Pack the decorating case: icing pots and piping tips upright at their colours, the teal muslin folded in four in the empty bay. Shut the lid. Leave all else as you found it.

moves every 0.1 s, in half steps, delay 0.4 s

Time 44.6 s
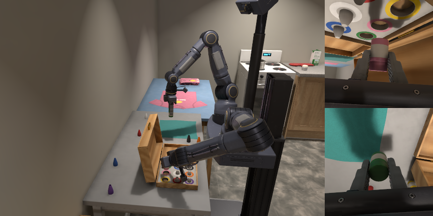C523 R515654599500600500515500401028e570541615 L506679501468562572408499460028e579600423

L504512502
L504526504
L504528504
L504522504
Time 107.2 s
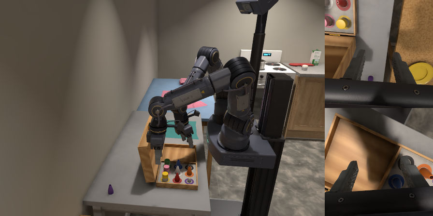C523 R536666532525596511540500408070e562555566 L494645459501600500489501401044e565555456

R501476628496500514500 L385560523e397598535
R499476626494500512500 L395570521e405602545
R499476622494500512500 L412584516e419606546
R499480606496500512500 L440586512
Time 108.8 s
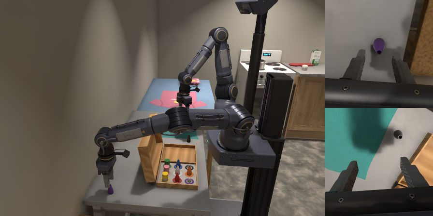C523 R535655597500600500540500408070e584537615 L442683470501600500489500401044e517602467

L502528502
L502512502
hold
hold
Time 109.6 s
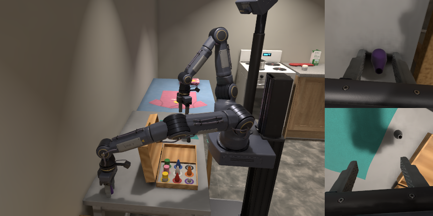C523 R535655597500600501540500408070e584537615 L442696470501600500489500401044e515610467

hold
hold
hold
L502498502500500500494
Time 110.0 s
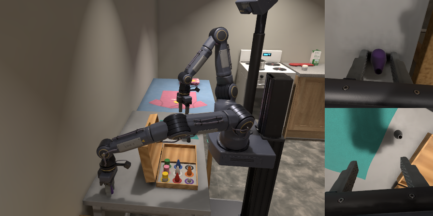C523 R535654597500600501540500408070e584537615 L442696470500600500489500401030e516609467

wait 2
L502472502
L506444500
L522418491
L546414481e539426463
L577432462e562420442
L607464449e580424432
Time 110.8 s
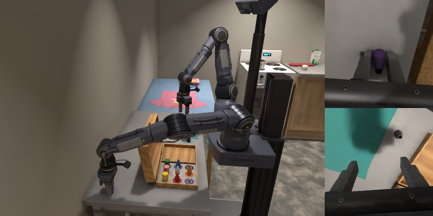C523 R535655597500600501540500408070e584537615 L442695470500600500489500401024e516608467

L625484451e588426438
L625488461e587432454
L632490481e587430468
L630490505e582430486
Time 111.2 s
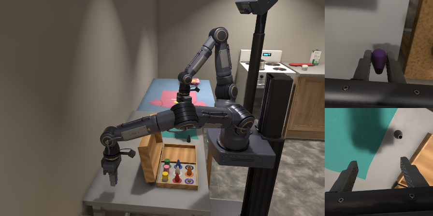C523 R535655597500600500540500408070e584537615 L450679465500600500488500401024e524593459

L631490529e576430502
L625490545500500498500e568434514
L622490559e559438522
L616492567e551444529
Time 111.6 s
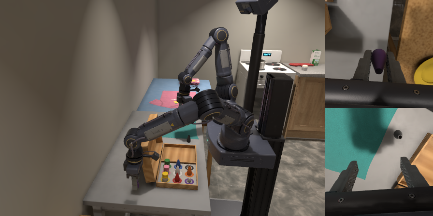C523 R535654597500600501540500408070e584537615 L476676457500600500489500401024e543577448

L614492573
L612496573
L604514569
L592536560
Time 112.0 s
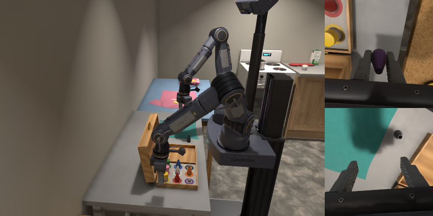C523 R535654597500600501540500408070e584537615 L503675464500600500489500401024e559562451

L557550539
L526550517
L508534506
hold
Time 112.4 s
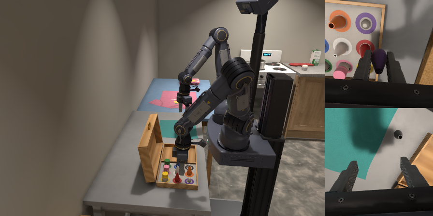C523 R535654597500600501540500408070e584537615 L526675479500600499489499401024e567553458

hold
hold
hold
hold
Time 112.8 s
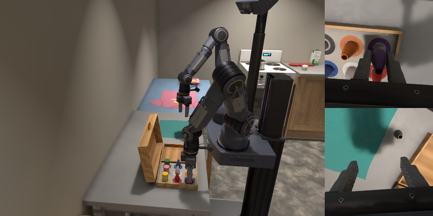C523 R535655597500600501540500408070e584537615 L534685484501600500489500401024e559557457

hold
L502498498
hold
hold
hold
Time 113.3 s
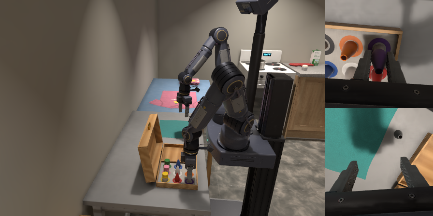C523 R535655597500600501540500408070e584537615 L534685484501600500489500401024e559557457

L500510502e490512490
L500520504
L502524502
L502520502
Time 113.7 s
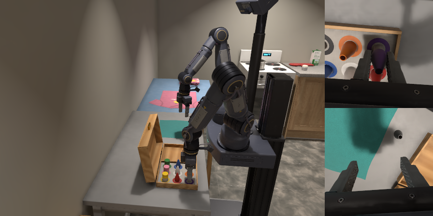C523 R535654597500600501540500408070e584537615 L534685484501600500489500401024e559557457

L502520502
L502518502
L502510500
hold
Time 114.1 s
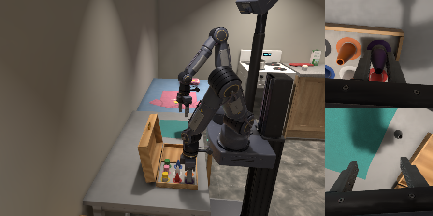C523 R535655597500600501540500408070e584537615 L533689484501600500489500401024e556560455

hold
R505500524 L502500500500500500510
R507498548 L502500500500500500509
R510498574
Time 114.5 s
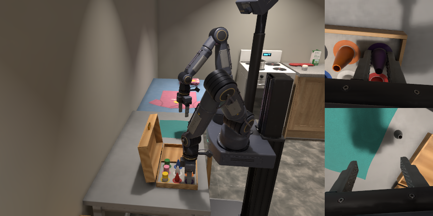C523 R535654597500600501540500408070e584537615 L533692484501600500488500401024e552563455

R510498590
R511500596
R510500588
R510498570
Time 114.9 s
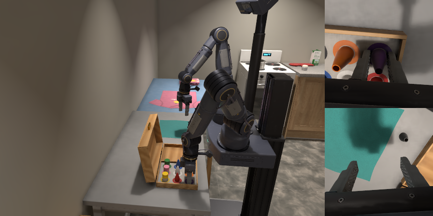C523 R536654603500600500540500408070e585537618 L533692484501600500489500401033e552563454

R507498548 L502494500
R505498526 L502472500
L500446500
L502420500500502500500
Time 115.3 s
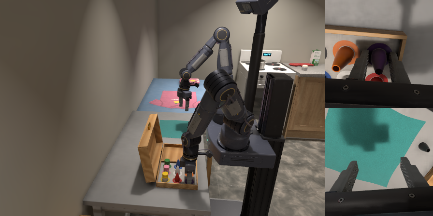C523 R538654622500600500540500408070e590538626 L533692484501600500489500401033e552563454

R502500500 L502410510500506500511
L505420550500510500500
L508442594500512500500
L513472622500510500500e469500521
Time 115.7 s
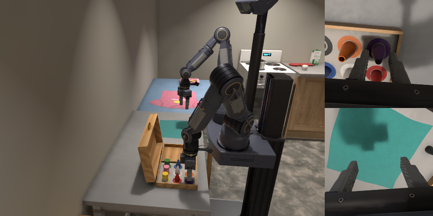C523 R539654627500600500540500408070e592538628 L533684484501600500489500401033e557558456

L513496630500508500500e424520514
L513510632502506500500e393532527
L513514632502508500500e381536551
L514516634502508500500e380538575
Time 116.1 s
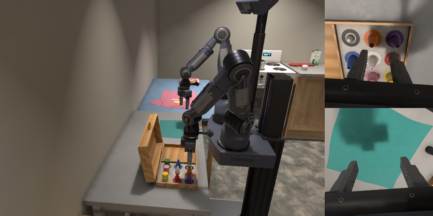C523 R539654627500600500540500408070e592538628 L535669497500600499482499402043e569548465

L513516632500508500500e394538595
L516516634500508500500e407540611
L515516632502508500500
L515516632502506500500
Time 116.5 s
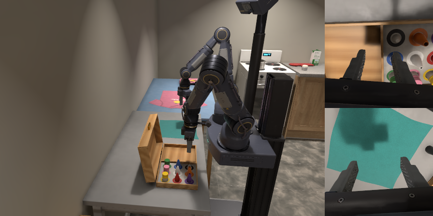C523 R539654627500600501540500408070e592538628 L537671524500600499476499403044e549554471

L513516632502506500500
L513518630502506500500e469544617
L513522622502508500500e477548609
L510524592502508502500e486542584
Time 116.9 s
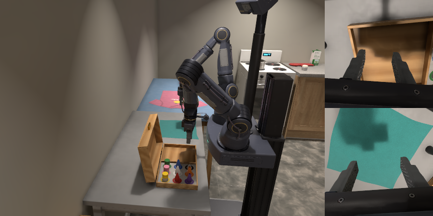C523 R539654627500600501540500408070e592538628 L540675552501600499471499404044e530562494

L508524562502508502500
L503516528
hold
L500498498
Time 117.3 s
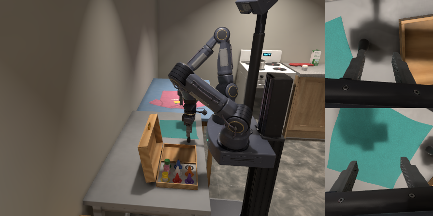C523 R539654627500600500540500408070e592538628 L543680579501600499466499406044e523571519

hold
L502498500500500500500
hold
R502498498
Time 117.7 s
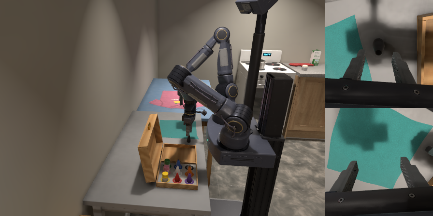C523 R539654627500600500540500408070e592538628 L544682584500600500463500407044e522575528

R502498496
hold
hold
R502498498
hold
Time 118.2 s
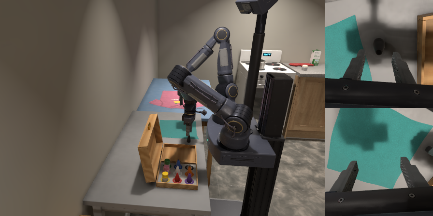C523 R539654627500600500540500408070e592538628 L544682585500600500463500407044e522575528

L502510498
L502532498
L502546498
L502550498
L502544498
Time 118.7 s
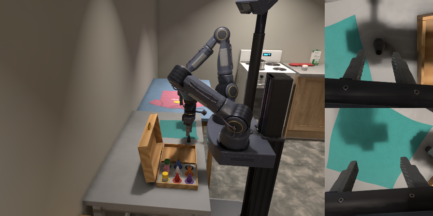C523 R539654627500600500540500408070e592538628 L544682585500600500463500407044e522575528

L502536498
L502522498
L502508498
hold
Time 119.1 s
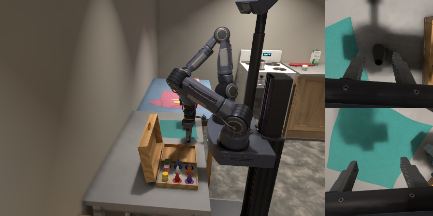C523 R539654627500600500540500408070e592538628 L544692584500600499463500407044e521579532

hold
L500498498500500500476
hold
hold
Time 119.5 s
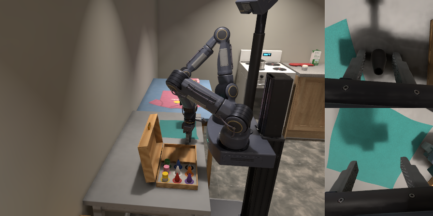C523 R539654627500600500540500408070e592538628 L544696584500600500463500407044e520582534

hold
hold
hold
hold
L502500498500500500495
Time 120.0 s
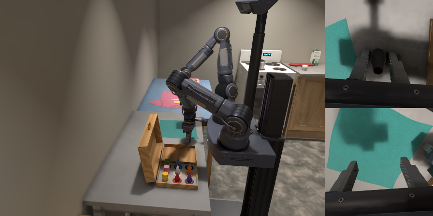C523 R539654627500600500540500408070e592538628 L544696584500600499463500407024e520582534

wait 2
L502474500e500490484
L502446494500498500500
L499422472500492500500
L499414444500488500500
L494430410500488500500e517438396
L491450382500490500500e521448377
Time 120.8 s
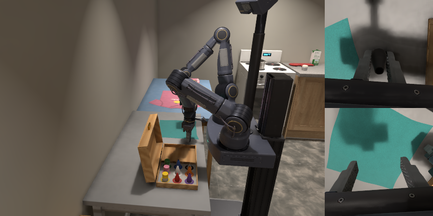C523 R539654627500600500540500408070e592538628 L544693585500600499464500407023e520582533

L491468368500492500500
L490474366500492500500
L490476366498492500500
L491480368498492498500e571464380
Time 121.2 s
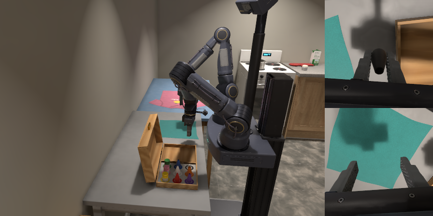C523 R539654627500600500540500408070e592538628 L542677570500600500471500404023e524569517

L490486366498490500500e583470388
L491498368500490500500
L491526378500488500500
L491554400498488500500
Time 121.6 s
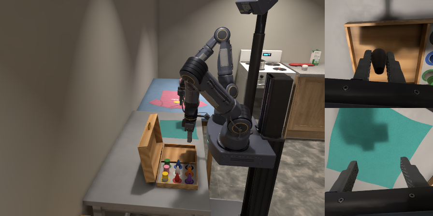C523 R539654627500600500540500408070e592538628 L540672542500600500476500403023e533559490

L494564438498490500500
L499560472498492500500
L502536494
hold
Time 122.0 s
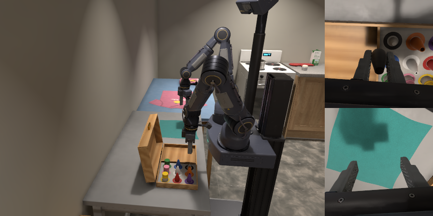C523 R539654626500600500540500408070e592538628 L537674516501600501484501401023e549554470

hold
hold
L500510502
L500520502
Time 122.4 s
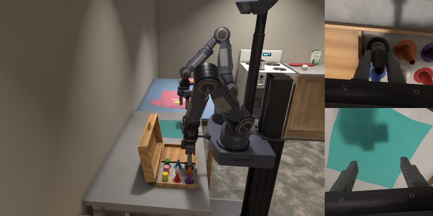C523 R539654627500600500540500408070e592538628 L536684510501600500489500401023e542560468

L502524502
L502522502
L502520500
L500518500
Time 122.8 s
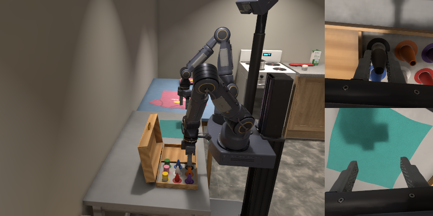C523 R539654626500600500540500408070e592538628 L536686510501600500489500401023e541561468

L500512500
L502504500
hold
hold
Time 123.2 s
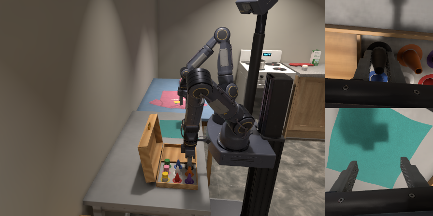C523 R539654626500600500540500408070e592538628 L536691511501600500489500401023e536566469

L502500500500500500510
L502500500500500500509
hold
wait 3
R488502494500504500461 L500484500
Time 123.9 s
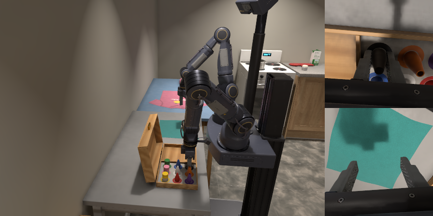C523 R539654626500600500540500408070e592538628 L536692511501600500489500401023e534567469

R460510487500508500500e443500467 L500460500e540466493
R427520478500514500500 L500436502
R401526469500518500500 L500420506
R389532465500522500500 L497426536
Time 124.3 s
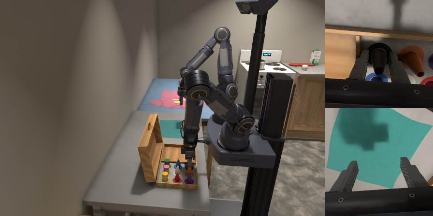C523 R539654626500600500540500408070e592538628 L536692511501600500489500401032e534567469

R383534463500524502500 L490450582
R383534463498524502500 L485478616
R381532465498522502500 L483494628e416532574
R381532463500522502500 L483502630500498500500e416538584
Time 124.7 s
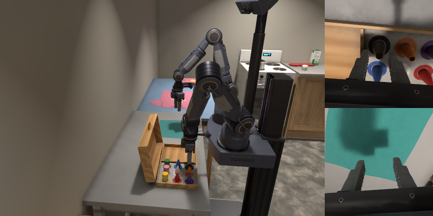C523 R525658622501600501531500405039e575540619 L536680511500600499489500401032e546557468

R383530463500524502500 L483504628e426538592
R385530463500524502500 L483502628e441536598
R387530465500522502500 L481502629e453536597
R401528469500518502500 L481504631e461540599
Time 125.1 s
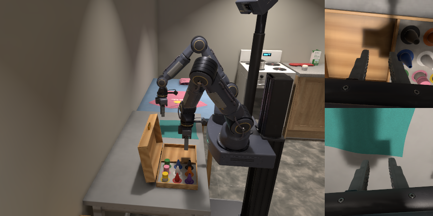C523 R499666615501600500515500401031e553550610 L533673532501600499489499401032e539557480

R427520478500514502500 L481504627e469540597
R456510485500510502500 L483502626502498502500e477542597
R484502494 L483502622
L485502606
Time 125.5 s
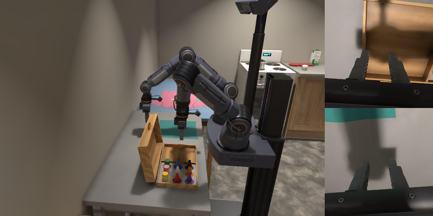C523 R474672607501600500498500400031e536566601 L529674560501600499490499401032e526565500

L490500580
L493500546
L497500520
hold
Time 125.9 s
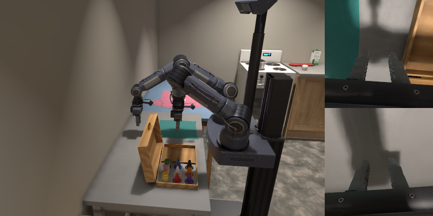C523 R463676604501600500490500400031e530575599 L525675587501600499491499400032e521574521

L502498498
hold
hold
hold
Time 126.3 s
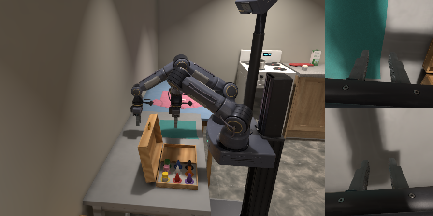C523 R463676604500600500490500400031e530575599 L524675599500600499491499400032e521578531

B495494500
B485484500
B474474500
B466465500
B461459500
